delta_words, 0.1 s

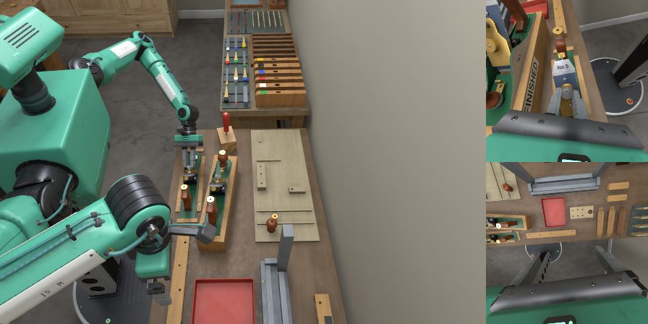R -151 593 251, 0 100 0, 12 0 -99, 110. L -232 1017 870, 1 70 -71, -94 25 23, 22. Base. Camera 1116, -1 76 65, 100 1 0

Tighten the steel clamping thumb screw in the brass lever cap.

R right 0 L right 0 cw 20 tipright 20 close 5 B500500500
